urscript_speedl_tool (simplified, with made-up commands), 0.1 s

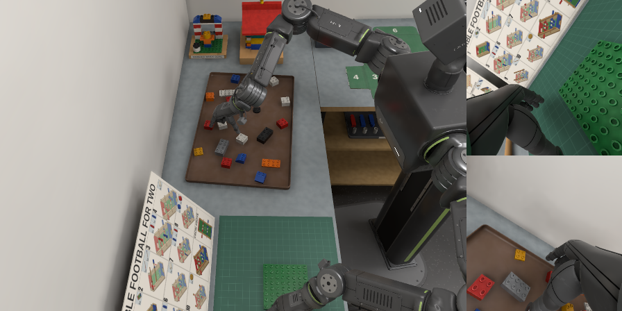R -76 966 859, 0 100 0, -94 0 33, 60, tips 13 -11 103, 13 88 104, 5 36 63, -8 34 56, -18 33 50. L 96 1050 271, -2 97 -25, 100 2 1, 81, tips 13 10 103, 18 -89 104, 3 -90 105, -11 -90 102, -24 -88 86. Base. Camera 1093, -4 79 61, 100 5 0

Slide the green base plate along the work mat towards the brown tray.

right: speedl(in_tool([-0.002, 0.000, 0.073, 0.00, 0.00, 0.00]), a=5)
right: rq_move(68)
right: set_thumb([0.001, 0.014, 0.005])
right: set_index([-0.003, -0.022, 0.005])
right: set_middle([0.000, 0.000, 0.000])
right: set_ring([0.000, 0.000, 0.000])
right: set_little([0.000, 0.000, 0.000])
left: speedl(in_tool([0.023, -0.005, 0.040, 0.00, 0.00, 0.00]), a=5)
left: rq_move(0)
left: set_thumb([0.000, 0.000, 0.000])
left: set_index([0.000, 0.000, 0.000])
left: set_middle([0.000, 0.000, 0.000])
left: set_ring([0.000, 0.000, 0.000])
left: set_little([0.000, 0.000, 0.000])
set_base([0.000, 0.000, 0.00])
